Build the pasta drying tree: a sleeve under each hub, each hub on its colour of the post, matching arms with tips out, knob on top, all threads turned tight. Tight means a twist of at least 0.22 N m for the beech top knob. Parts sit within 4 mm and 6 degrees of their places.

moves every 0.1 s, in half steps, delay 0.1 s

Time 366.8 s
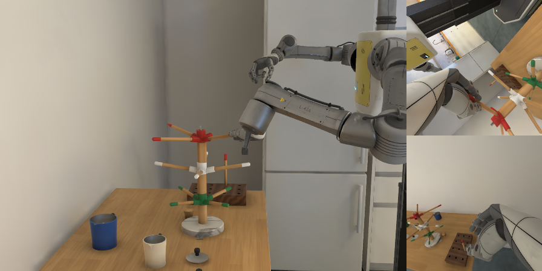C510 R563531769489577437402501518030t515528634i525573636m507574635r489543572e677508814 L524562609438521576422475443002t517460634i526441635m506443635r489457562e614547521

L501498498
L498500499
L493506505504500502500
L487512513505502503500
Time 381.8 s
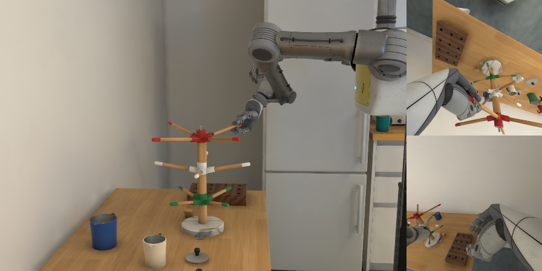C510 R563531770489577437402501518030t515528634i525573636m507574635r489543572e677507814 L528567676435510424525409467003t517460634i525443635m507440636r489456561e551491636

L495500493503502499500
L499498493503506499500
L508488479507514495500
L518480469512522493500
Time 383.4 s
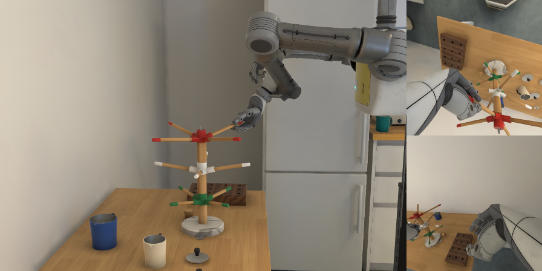C510 R563531769489577437402501518030t515528634i525573636m507574635r489543572e677507814 L527564666423522440511412453002t517460634i525443635m507440635r489456561e547484615

hold
hold
hold
Lt501494498m500505498r500501501
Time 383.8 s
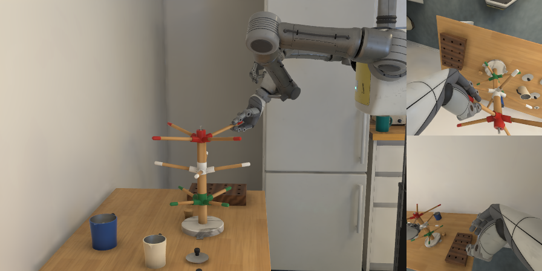C510 R563531770489576437402501518030t515528634i525573636m507574635r489543572e677507814 L527564666423522440511412453002t517460634i525443635m507440635r489456561e547485614

Lt500498500i500501500m500502500r500501500
Lt500501500i500499500m500499500r500499500
Lr500499499
Li500499500m500499500
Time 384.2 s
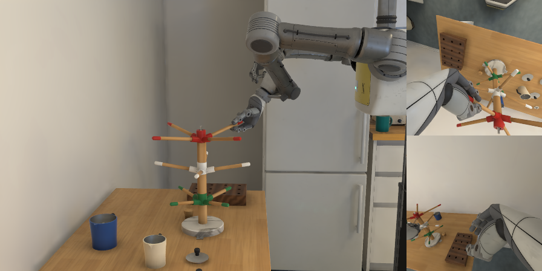C510 R563531770489577437402501518030t515528634i525573636m507574635r489543572e677507814 L527564666423522440511412453005t516462634i525443635m507439636r489456561e547485614

L502498496t500501500i500499500m500499500
Lt500503500i500497500m500497500
Lt499507500i500490500m500491499r500501503
Lt498510500i500486500m500489499r500501506
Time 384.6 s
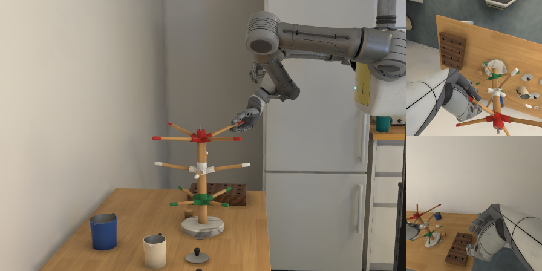C510 R563531770489577437402501518030t515528634i525573636m507574635r489543572e677507814 L526564665423522440511412454010t516464634i525440635m507437635r489456561e547484614

Lm500491500r500501506
Lt499504500r500500506
Lt500500501r500500504
L504498500t500499500r500499503
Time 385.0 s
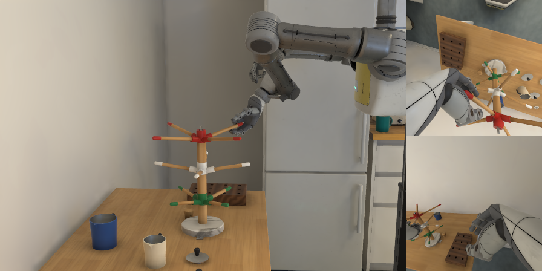C510 R563531770489577437402501518030t515528634i525573636m507574635r489543572e677507814 L526564666423522440511412454030t515473634i525427635m507426635r489457569e547484614

L521494512
L540490528
L562486546r500500501
L571482555503500499500
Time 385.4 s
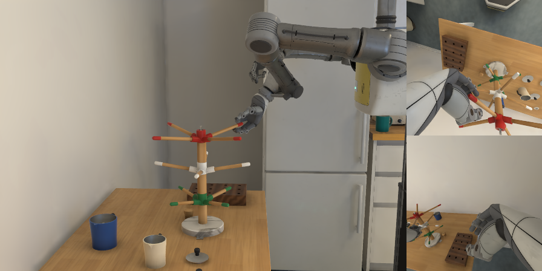C510 R563531770489577437402501518030t515528634i525573636m507574635r489543572e677507814 L531563670423522440511412453029t515472634i525427635m507426635r489456571e547484617

L557476542512492493500
L532470520525482486500
L509464495532476480500e493484450
L498458481535472479500
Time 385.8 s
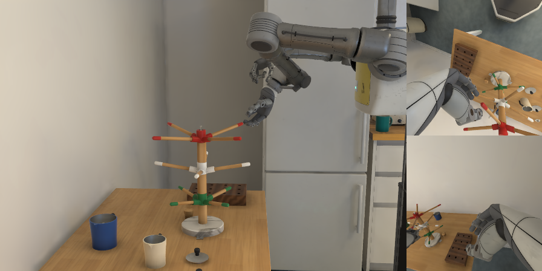C510 R563532770489576436402501518030t515528634i525573636m507574635r489543572e677507814 L541559678430534438509417444029t515472634i525427635m507426635r489456572e548484623

L491450469532470480500
L486444460529468481500
L483440449527468482500
L479436438525466481500
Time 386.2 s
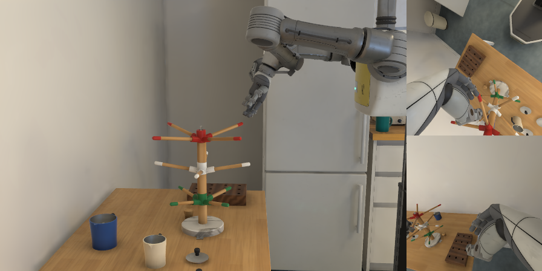C510 R563531770489577437402501518030t515528634i525573636m507574635r489543572e677508814 L540550671450557435512431429029t515472634i525427635m507426635r489456572e547480607

L477434424525464481500
L476434412524464483500
L478434404521464484500
L482436402520464486500
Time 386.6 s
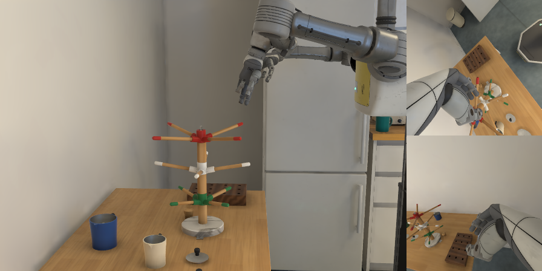C510 R563531770489576437402501518030t515528634i525573636m507574635r489543572e677508814 L536537656474574438522442422029t515472634i525427635m507426635r489456572e551475583

L484438401518464486500
L488442398517466488500e555478398
L491444395517466488500e561482399
L495448393519468489500e567486404
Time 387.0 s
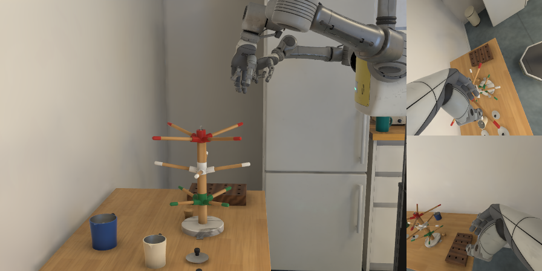C510 R563531770489576437402501518030t515528634i525573636m507574635r489543572e677508814 L534525636496584445537450421029t515472634i525427635m507426635r489456572e561471560

L500452391518468491500e573492407
L503454390518468491500e578492414
L508456388518468491500
L511458387519468494500
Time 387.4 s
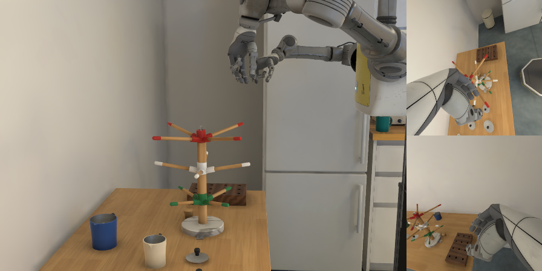C510 R563531770489577437402501518030t515528634i525573636m507574635r489543572e677508814 L534516614513590459552458425029t515472634i525427635m507426635r489456572e577468539

L515462387522468495500
L518466386524468496500
L524468387528468498500
L527472391530468502500
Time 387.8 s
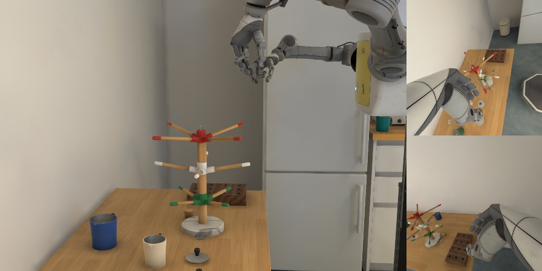C510 R563531770489576437402501518030t515528634i525573636m507574635r489543572e677508814 L538509592523595479567469433029t515472634i525427635m507426635r489456572e599468523

L528478402531468504500
L527484418532472507500
L522488442531476509500
L517492461528480511500
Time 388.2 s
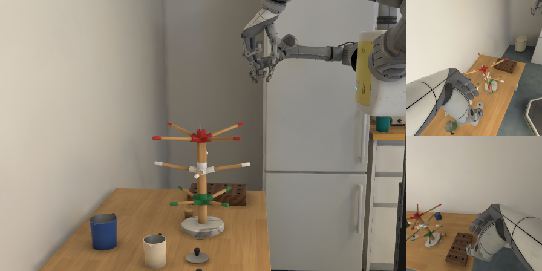C510 R563531769489577437402501518030t515528634i525573636m507574635r489543572e677508814 L544505574521598506581487443029t515472634i525427635m507426635r489456572e625469514

L510498480522486511500
L506500492514492507500
L504500497
hold
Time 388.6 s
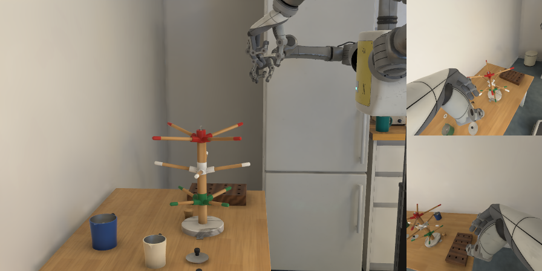C510 R563531769489577437402501518030t515528634i525573636m507574635r489543572e677508815 L545504571513597521586499450029t515472634i525427635m507426635r489456572e639469513

L503498499500500500500
L503498499
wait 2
L504500500
L504500502
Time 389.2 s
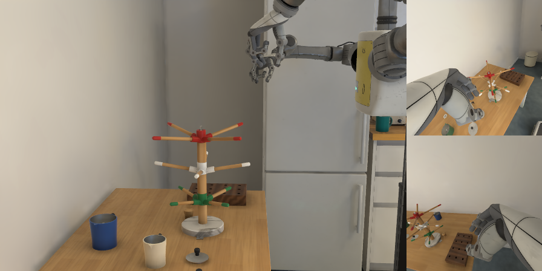C510 R563531769489577437402501518030t515528634i525573636m507574635r489543572e677508814 L545504571513597521586500450029t515472634i525427635m507426635r489456572e639469513

hold
hold
hold
B501502500
B505508500
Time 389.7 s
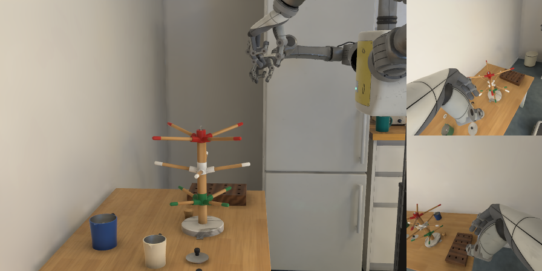C510 R563531769489577437402501518030t515528634i525573636m507574635r489543572e677508814 L545504572513597521586499450029t515472634i525427635m507426635r489456572e639469513

B512516500
B519525500
L495506488503500499500 B524533500
B529540500
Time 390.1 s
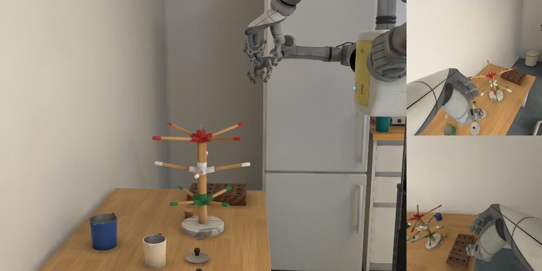C510 R559531765489576436402500518030t515528634i525573636m507574635r489543572e672507809 L542504567513597521586500450029t515472634i525427635m507426635r489456572e634469507

L497502492 B533546499
B537551499
B540555499
B541557500
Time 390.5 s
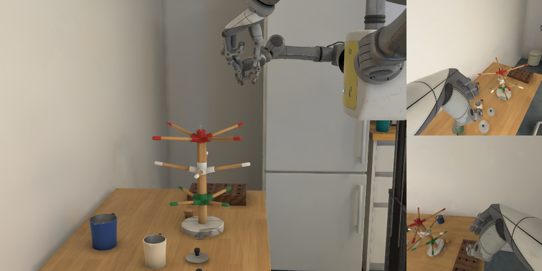C510 R543531747489577437402501518030t515528634i525573636m507574635r489543572e658507792 L525504549513597522586500450029t515472634i525427635m507426635r489456572e619469490

B542558500
B541557500
B540555499
B538552499
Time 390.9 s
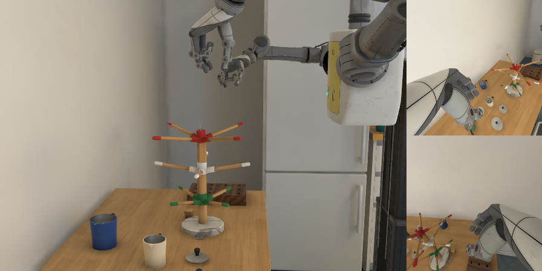C510 R524531725489577437402501518030t515528634i525573636m507574635r489543572e638508770 L506504527513597522586500449029t515472634i525427635m507426635r489456572e600469469

B535547500
B530541500
B525535500
B519527500
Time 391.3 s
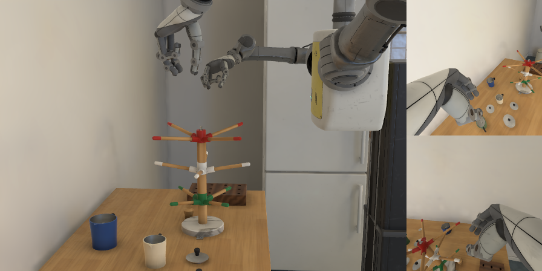C510 R508531706489577437402501518030t515528634i525573636m507574635r489543572e623508752 L489505509513597522586500449029t515472634i525427635m507426635r489456572e584469450

B513519500
B507509500
hold
hold
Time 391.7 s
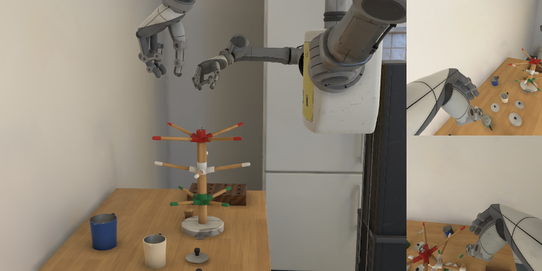C510 R501531698489577437402501518030t515528634i525573636m507574635r489543572e616508744 L482505501513597522586500449029t515472634i525427635m507426635r489456572e577469442

hold
hold
hold
hold
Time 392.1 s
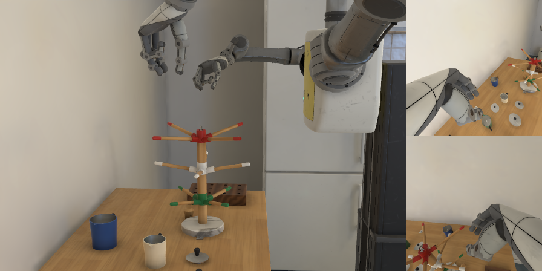C510 R502531700489576437402501518030t515528634i525573636m507574635r489543572e616508744 L483504502513597522586500449029t515472634i525427635m507426635r489456572e577469443

hold
hold
hold
hold
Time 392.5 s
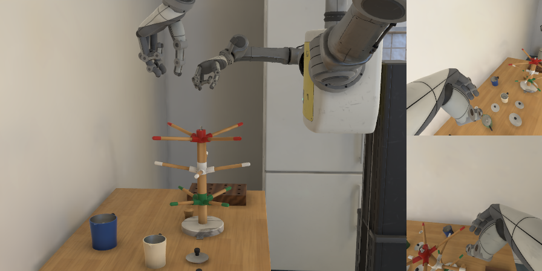C510 R501531699489577437402501518030t515528634i525573636m507574635r489543572e616508744 L483504501513597522586500449029t515472634i525427635m507426635r489456572e577469442

R500518500504504493500t500498500i500503500m499502500
R497542501504508487500t499494500i500506500m499506500
R495572502505510485500t499491500i500509500m500509500
R495596502504508487500t498489500i500510500m500510500e479480503
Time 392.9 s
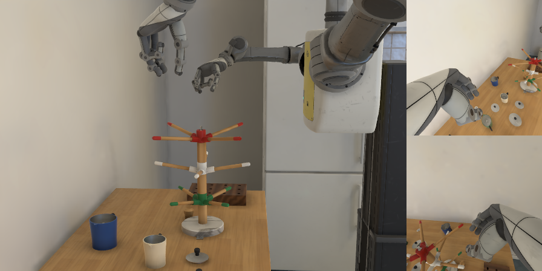C510 R501535700491578438402505521035t514526634i526576636m507577635r489543572e615505744 L483504502513597522586500449029t515472634i525427635m507426635r489456572e577469442

R493608501504506491500t498490500i500510500m500510500e478488505
R493610501504506493500t499493500
R493610496503506495500
R492608494502506496500
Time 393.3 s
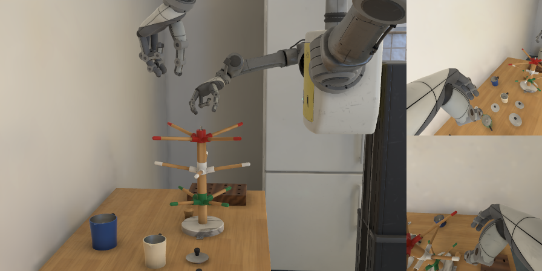C510 R499557700494580441404512526059t512513634i526588636m507589635r489543572e610503745 L483504502513597522586500449029t515472634i525427635m507426635r489456572e577470442

R489610490503506499500
R488610488503504499500
R488608483503504499500
R487606480503504499500
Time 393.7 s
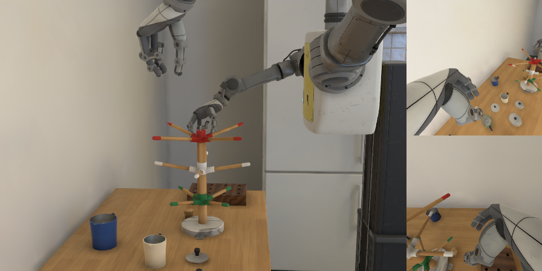C510 R497580698494581442405514529061t512512634i526589636m507590635r489543572e604515745 L483504502513597522586500449029t515472634i525427635m507426635r489456572e577469442

R486606475502504501500
R485604472502504501500
R483602467501504503500
R481600462500504504500
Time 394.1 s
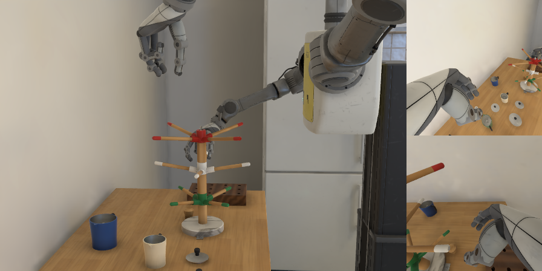C510 R493603694493581442406514531061t512512634i526589636m507590635r489543572e599532742 L483504502513597522586500449029t515472634i525427635m507426635r489456572e577469442

R481598453500504509500e483596458
R481592448499504511500e486594451
R480578446497504514500
R483564449497504516500
